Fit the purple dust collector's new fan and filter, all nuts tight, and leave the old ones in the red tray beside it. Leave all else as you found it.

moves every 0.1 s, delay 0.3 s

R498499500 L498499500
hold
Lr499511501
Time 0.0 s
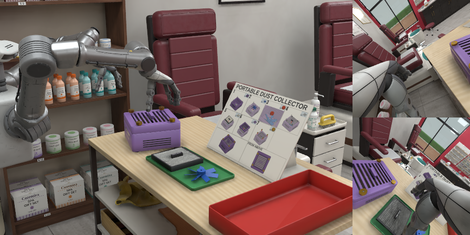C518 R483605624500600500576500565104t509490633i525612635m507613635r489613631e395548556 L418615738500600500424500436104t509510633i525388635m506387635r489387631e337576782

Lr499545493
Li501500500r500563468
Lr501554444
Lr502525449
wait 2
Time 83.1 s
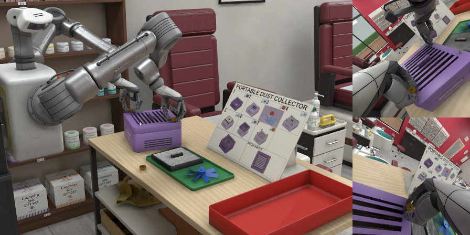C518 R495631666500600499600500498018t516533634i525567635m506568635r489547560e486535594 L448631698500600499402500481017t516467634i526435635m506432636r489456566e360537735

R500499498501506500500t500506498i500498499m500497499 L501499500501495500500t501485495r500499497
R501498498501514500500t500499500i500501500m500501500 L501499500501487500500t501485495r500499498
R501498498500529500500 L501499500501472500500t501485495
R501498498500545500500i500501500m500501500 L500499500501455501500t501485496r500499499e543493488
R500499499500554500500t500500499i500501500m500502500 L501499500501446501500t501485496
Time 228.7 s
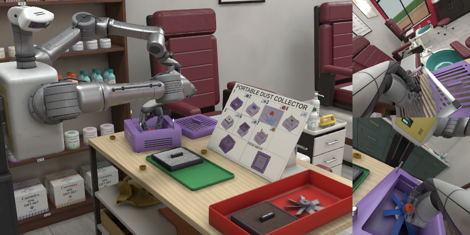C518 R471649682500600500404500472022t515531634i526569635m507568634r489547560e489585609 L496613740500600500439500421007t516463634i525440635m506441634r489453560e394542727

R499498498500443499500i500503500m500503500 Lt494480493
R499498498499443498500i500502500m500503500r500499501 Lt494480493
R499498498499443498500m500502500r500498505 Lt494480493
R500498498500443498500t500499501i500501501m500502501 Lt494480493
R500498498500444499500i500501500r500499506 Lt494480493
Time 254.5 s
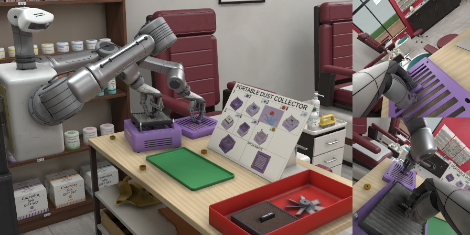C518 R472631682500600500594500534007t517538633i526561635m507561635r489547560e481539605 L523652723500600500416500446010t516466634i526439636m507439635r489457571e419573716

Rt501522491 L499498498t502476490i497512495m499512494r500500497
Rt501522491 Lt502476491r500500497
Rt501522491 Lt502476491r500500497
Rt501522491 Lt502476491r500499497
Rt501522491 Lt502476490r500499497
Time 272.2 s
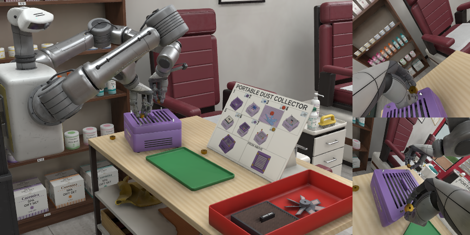C518 R462623654500600500563500577018t516533634i526567635m506567635r489547560e490528573 L480623708500600500547500412017t516466634i525433635m507432635r488453560e415548712

R498503500t500510497 L500503500t498487496
R498504501t500510497 L500503500t498487496
R497504501t500510497 L500503500t498487496
R497503500t499510497 L501503500t498487496i499505499
R497503499t499510497 L500503500t498487496
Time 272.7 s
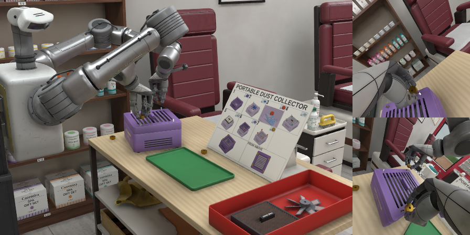C518 R462624654500600500563500577018t516533634i525567635m507568636r489547560e490528574 L481624708500600500547500412017t516466634i525433635m507432635r488453560e415548712

R498504500t499510498 L500503500t497487496
R498504500t499510498 L500503500t497487496
R498503500t499510498 L500503500t497487496
R499503499t499511497e500502502 L499503500t497487496
R499504499t499511497e500502502 L499504499t497487496
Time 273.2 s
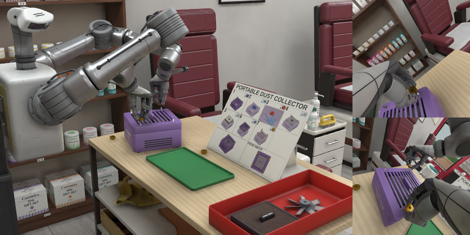C518 R461626655500600500563500577018t516533634i525567635m507568636r489547560e490530576 L481626709500600500547500412017t516466634i525433635m507432635r488453560e416550712

R499504499t499511497e501503503 L499504499t497487496
R499504500t499510497 L499504499t497488496
R499504500t499510497 L499504499t497488496
R499504499t499510497 L499504499t497487496
R499503499t499510497 L499503499t497487496
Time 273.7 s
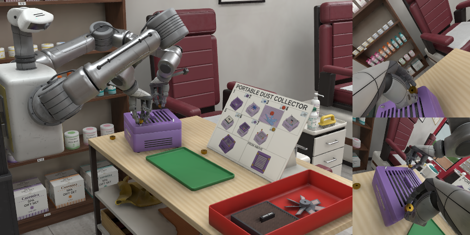C518 R461628655500600500563500577018t516533634i525567635m507568636r489547560e490530578 L482628709500600500547500412017t516466634i525433635m507432635r488453560e417551712

Rt499510497 L499502499t496487496
Rt499510497m500493497 Lt496487496
Rt499510497 Lt496487496
Rt498510498 Lt496487496
R499499499500502500500t498510498 L499500500500498500500t497491497i500503499m500505498
R499499499500508500500t498510498 L499499500500492499500t499497499i500501499m500502499
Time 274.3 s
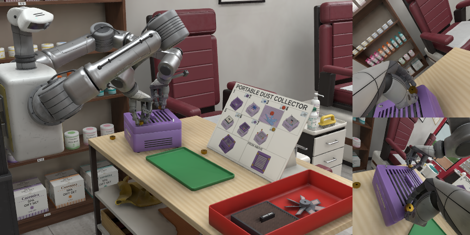C518 R461630655500600500563500577018t516533634i525567635m507568636r489547560e491532579 L482630709500600500547500412017t516466634i525433635m507432635r488453560e417552712

R499500500500517500500t498510497 L498499500500483499500t500501500i500499500m500499500
R499500500500534500500t498512497 L498500500499466500500e517505483
R499500500500549500500t498511497 L498499500499451500500i500499500m500499500e523504475
R499500500500555500500t498513496e478506546 L500498500500445500500t500500499i500499500
R499500500500557500500t499514496i499495499m499492497 L500498500500444500500t500502500i500497500m500497500
R499500500499557500500t499515496 L499500500500443500500t499503500i499496500m500497500
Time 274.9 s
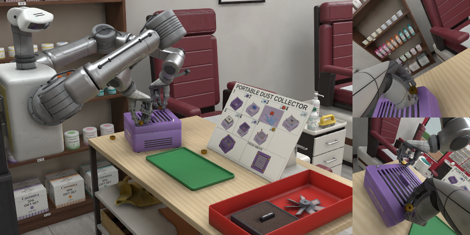C518 R461630655500600500582500557018t516533634i525567635m507568635r489547560e488532586 L481631709500600500570500428021t515468634i526432635m507431635r488453560e420554710

R499500499499557500500t499515496 L498500499500443500500
R499500499499557500500t499514496e493519523 L498500499499443500500
R499500499499557500500t498514496i499494498 L498500500499444499500i500499500m500499500r500502505e483517523
R499500499499557500500t498514496 L498500500499444499500i501499500r500501505
R499500499500557500500t498514496 L498499499499443500500t500498500i501501500m500501500r501503510
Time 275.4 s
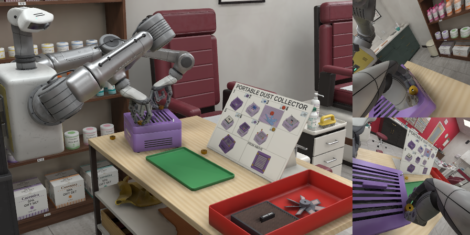C518 R461630655499600501591501459018t516533634i525567635m506567635r489547560e480537605 L482630709500600501597500523027t515471634i525428635m507428635r488453560e425566707

R499500499500556500500t498514496 L498499499499443499500t501495500i501504500m500504500
R500499498500555501500t498514496 L498499499499444499500
R500499498500548501500t498514496e517515486 L497498499499451499500t501496500i500504500m500504500e455492529
R500500498500538501500t498511497i499495499m500494498 L498498498498462498500t501497500i499500500m500504500
R499499498501515500500t499504499i500499499m500498499 L499497498499485498500t500499500m500504500
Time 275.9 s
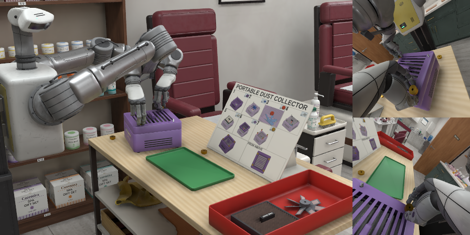C518 R461630655501600500509500400018t516533634i525567635m506567635r489547560e482548609 L482631709499600501529499596025t515470634i526428635m507428635r489456570e410569724

R499499498501491501500t500499500i500501500m500501500 L499497498499509499500t500497499i499502500m500500499
R499500498501467501500 L499498498500532499500t501491498i500505499m500502499r500500498
R499499499500451500500i500501500m500501500e483489516 L499499498500548500500t501486496i500507498m500504498r500500497
R500499499500444499500t500500499i500501500m500502500 L499499498500556500500t501487496i499507498m500505498r500500497
R499499498500442499500t500498500i500503500m500504500 L499499498501557500500t501487496i499508498m500506498r500500497
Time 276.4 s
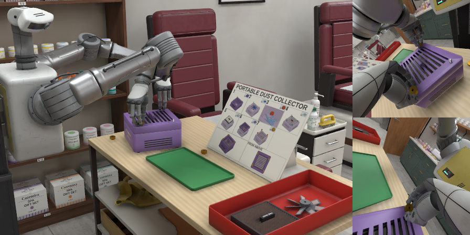C518 R461630655500600500464500407020t515532635i526567635m506567635r489547560e487551605 L481630709500600500484500599020t516468634i525430635m507433635r489457571e397566732

R499498498500442499500t499495500i500505500m500505500r500499503e489480501 L499499498502557501500t501488497r500500497
R499498499500442499500t499496500r500497507 L499498498502557501500t501488497r500500497
R500498500500442499500t500498500i500502500r500497507 L498498498502557501500t501488497r500500497
R500498500500442499500r500498507 L498499499502558501500t501487496r500499497
R499498499500442499500e509483475 L499498499502558501500t501487496r500499497e508473482
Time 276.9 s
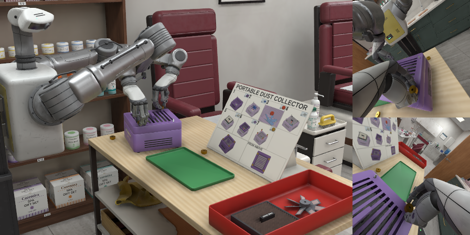C518 R461631655499600501557501418026t515529634i526571635m506572635r489547561e480543609 L482630709501600499572500569017t516465634i526431635m507433635r490456567e419570715

R499498499501442499500t500503500i500498500m500498500r500500504 L499498499502557500500t501486496
R499499499501442499500t501506500i500495500m500495500r500500502 L499498500501556500500t501487496r500499498
R500499499501444499500i500495500m500495500e522496455 L499498500501555500500t501487496
R500498499501450499500t501505500i500495500m500495500 L499498500501549500500t501487496r499499499
R499498499501461499500t500501500m500498500 L499498500501538500500t501490497i499505498m500504498
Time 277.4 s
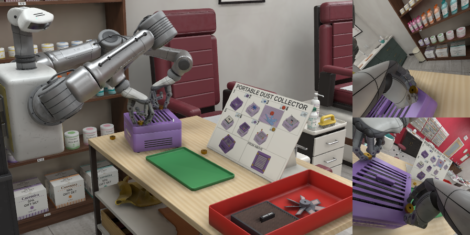C518 R461630655499600500600501508029t515528634i526573635m506573636r489544570e483534598 L481630709501600499596499471017t516466634i526432635m507433635r489455562e425558706

R500499500501484500500t500506498i499498499m500498498r500500499 L499498500500514500500t500496499i500502499m500501499r500500501
R500499500500508500500t501511497i499495498m500496498r500500497 L499498500500490500500t500501500i500499500m500499500
R499500500500532500500t501514495i499493497m500494497 L499499501500467500500r501501500
R499499501500548500500t501512497i499494499m500496499r500500497e480501544 L499499501500451500500i500499500m500499500
R499499501500555500500t501513496i499494498m500496498r500500497 L499500500500443500500t500500499i500498500m500499500
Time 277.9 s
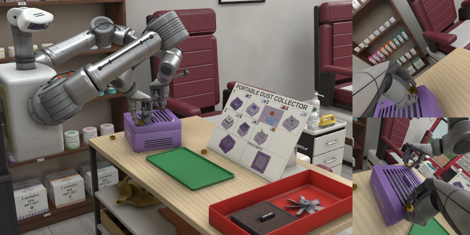C518 R461630655500600500569500573020t516532634i526569636m506568635r489544571e491533580 L481630709500600500552500415018t516467634i526432635m507433635r489454561e418546708

R499499501499557499500t501513496r500500497 L499500499499442500500t500502500i500496500m500497500
R499499500499557499500t501513496m500496499r500500497 L499500498499442500500t499505500i500496500m500496500r500500503
R499499500499556499500t501513496m500497499r500501497e488516529 L498500498500443500500t499504500m500496500r500501506
R500499500499556500500t501513496r500501497 L498500499500443500500m500498500r500501506
R500499500499557500500t501513496r500501497 L498500499499442500500r500501506e485518521
